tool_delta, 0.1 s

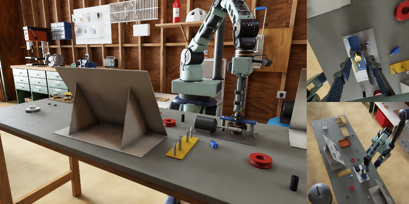R 331 202 782, 0 100 0, -52 0 -85, 42. Base. Camera 322, 0 24 97, 100 0 0

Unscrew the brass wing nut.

R500500507500500500500
